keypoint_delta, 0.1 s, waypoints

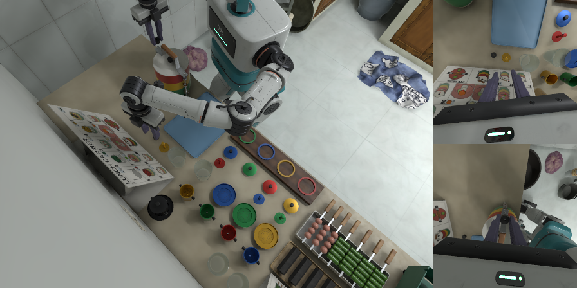R -213 818 832, 0 100 0, 74 0 67, 25. L -203 867 431, 0 100 0, 87 0 -49, 36. Base. Camera 1045, 3 91 41, 100 -4 0

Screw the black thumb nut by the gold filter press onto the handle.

R497517505518500516481501483 L500500500500500500500500500 B500500500
